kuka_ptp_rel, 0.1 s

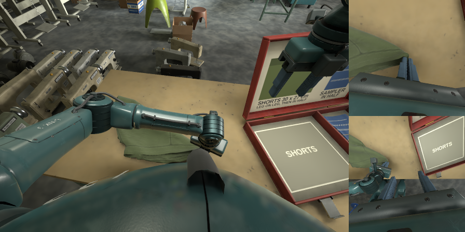R joints 99 53 -85 110 100 -99 48, 425 -224 371, 1 1 -100, 18 -98 -1, 59. L joints 60 6 -96 90 49 -77 69, 389 -72 80, 19 -8 -98, -35 -94 1, 3. Torso joints 494. Base. Head 8 52. Camera 104 11 635, 61 9 -79, 14 -99 0

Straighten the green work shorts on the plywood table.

L: PTP_REL {A1 -0.90, A2 -0.80, A3 -0.09, A4 -1.34, A5 -0.62, A6 0.19, A7 1.17}
L: GRIP(0.0)
